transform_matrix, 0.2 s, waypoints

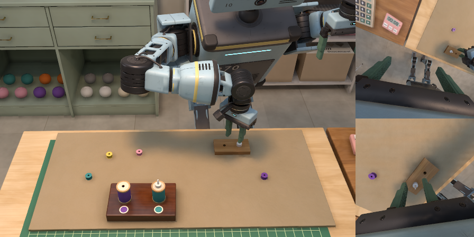R 441 -119 92, 0 -1 -100, -77 -64 1, 37. L 422 181 360, 0 0 -100, 0 -100 0, 110. Base. Camera 1319 -475 996, -73 14 -67, 19 98 0
right matrix: 0.643 -0.766 -0.004 0.441 -0.766 -0.643 -0.008 -0.119 0.004 0.008 -1.000 0.092; gripper: 0.037
left matrix: 1.000 0.001 -0.002 0.422 0.001 -1.000 0.000 0.181 -0.002 0.000 -1.000 0.360; gripper: 0.110
base: 0.000 0.000 0.000

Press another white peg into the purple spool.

right matrix: 0.644 -0.765 -0.008 0.426 -0.765 -0.644 -0.005 -0.095 -0.001 0.009 -1.000 0.080
